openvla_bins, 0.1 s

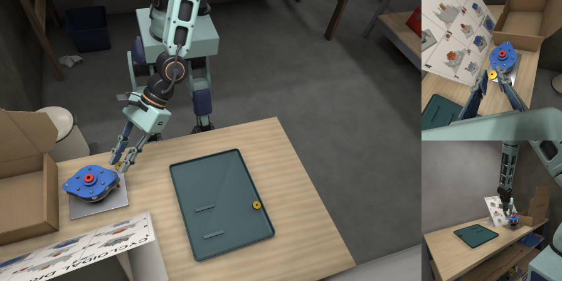R -237 55 734, -52 81 27, -75 -58 31, 24. Base. Camera 806, 8 -55 -83

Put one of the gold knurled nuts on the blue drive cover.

123 132 131 128 128 128 0 128 128 128
